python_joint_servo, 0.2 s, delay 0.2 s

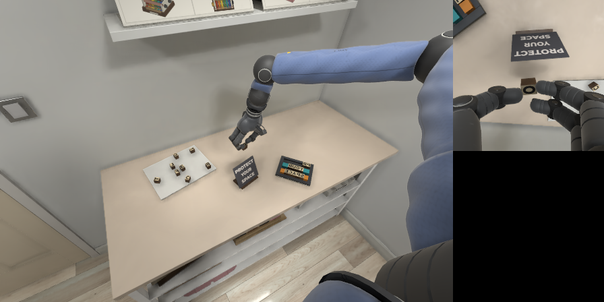R joints 97 54 -108 108 -67 -3 38, 757 -327 176, 15 10 -98, -25 97 6, 14, tips 0 -20 159, 15 20 161, -15 14 159. Torso joints 787. Camera 134 -34 806, 67 -23 -70, -32 -95 0
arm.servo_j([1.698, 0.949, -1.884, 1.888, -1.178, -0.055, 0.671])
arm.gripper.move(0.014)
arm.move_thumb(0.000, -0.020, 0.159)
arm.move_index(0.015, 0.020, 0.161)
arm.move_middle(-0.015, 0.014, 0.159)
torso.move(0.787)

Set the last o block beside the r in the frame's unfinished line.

arm.servo_j([1.699, 1.096, -1.901, 1.859, -1.174, 0.007, 0.356])
arm.gripper.move(0.000)
arm.move_thumb(0.000, -0.017, 0.157)
arm.move_index(0.015, 0.014, 0.158)
arm.move_middle(-0.015, 0.015, 0.159)
torso.move(0.793)
